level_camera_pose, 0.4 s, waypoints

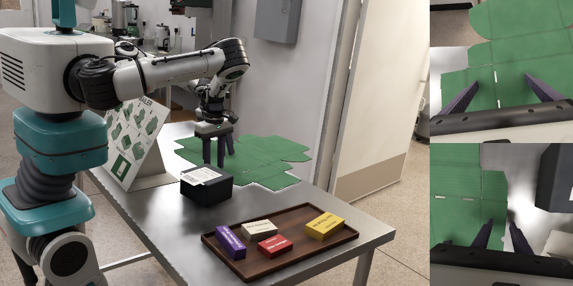R 33 548 1268, 6 100 4, -79 7 -61, 46. L 54 554 1488, 28 93 25, 67 0 -75, 128. Base. Camera 573, 2 34 94, 100 -7 0
R508637567506600504421507439046 L514639622528593525567500425128 B500500500

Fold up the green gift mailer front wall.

R511641569506600504421507439046 L511645621522593529568507427128
